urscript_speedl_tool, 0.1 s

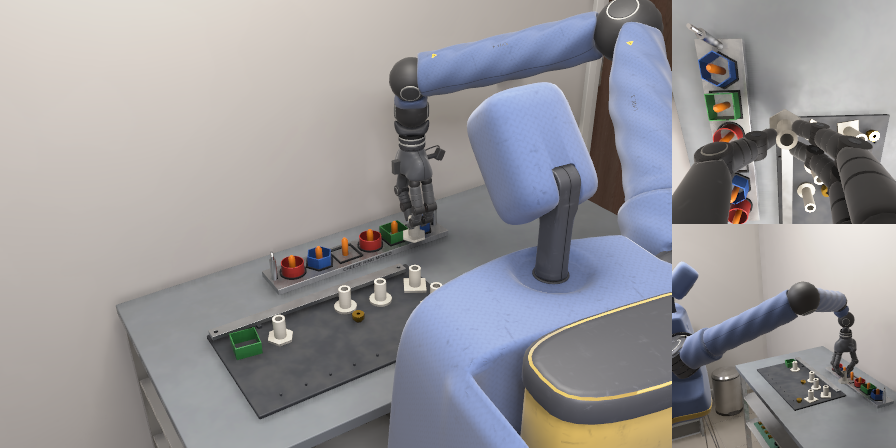R 133 874 1530, 1 100 -3, 41 -3 -91, 15, tips 0 -19 176, 15 19 178, -15 18 178. Base. Camera 1822, -3 50 87, 100 6 0

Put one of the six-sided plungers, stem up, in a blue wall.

speedl(in_tool([0.129, -0.194, -0.024, -0.01, 0.00, -0.09]), a=5)
rq_move(255)
set_thumb([0.000, 0.000, 0.000])
set_index([0.000, 0.000, 0.000])
set_middle([0.000, 0.000, 0.000])
set_base([0.000, 0.000, 0.00])
